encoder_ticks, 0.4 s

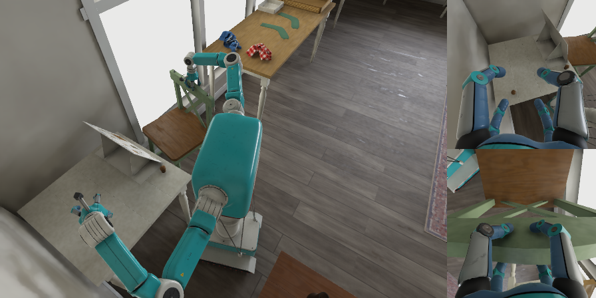R joints 77 101 -88 80 107 -77 71, 397 -638 229, 2 -2 -100, 21 -98 3, 36, tips 0 -27 122, 27 0 122, 0 23 122, -23 0 122. L joints 18 90 28 110 -70 80 -49, 415 407 481, 63 -44 -64, -6 -85 53, 71, tips 0 42 123, 42 0 123, 0 -43 123, -42 0 123. Torso joints 404. Base. Camera -113 668 1302, 14 -61 -78, -97 -23 1
2930,3192,1042,2959,3265,1169,2859,36,0,-27,122,27,0,122,0,23,122,-23,0,122,2257,3071,2368,3298,1257,2958,1493,71,0,42,123,42,0,123,0,-43,123,-42,0,123,404,0,0,2048

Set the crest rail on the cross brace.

2928,3194,1042,2960,3267,1169,2859,46,0,-32,123,32,0,123,0,28,122,-28,0,123,2230,3159,2243,3352,1175,2863,1767,56,0,34,123,34,0,123,0,-35,123,-35,0,123,404,0,0,2048
